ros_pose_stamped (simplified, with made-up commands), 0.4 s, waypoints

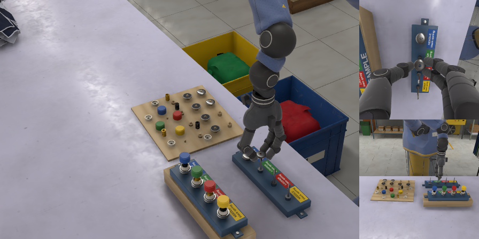R 621 -472 1000, 0 1 -100, -78 62 1, 20, tips 0 -23 176, 15 20 178, -15 19 178. Base. Camera 1848 -162 2124, -71 -32 -62, -38 92 -4
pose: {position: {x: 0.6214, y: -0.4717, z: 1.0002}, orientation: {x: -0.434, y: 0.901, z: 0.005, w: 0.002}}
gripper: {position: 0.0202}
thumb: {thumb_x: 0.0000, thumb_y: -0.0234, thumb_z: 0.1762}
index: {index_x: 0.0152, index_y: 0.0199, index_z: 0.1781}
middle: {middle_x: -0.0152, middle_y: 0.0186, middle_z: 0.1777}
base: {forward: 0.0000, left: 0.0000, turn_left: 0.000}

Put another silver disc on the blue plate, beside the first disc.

pose: {position: {x: 0.6216, y: -0.4704, z: 0.9924}, orientation: {x: -0.438, y: 0.899, z: 0.006, w: 0.001}}
gripper: {position: 0.0057}
thumb: {thumb_x: 0.0000, thumb_y: -0.0141, thumb_z: 0.1736}
index: {index_x: 0.0152, index_y: 0.0126, index_z: 0.1757}
middle: {middle_x: -0.0152, middle_y: 0.0125, middle_z: 0.1763}
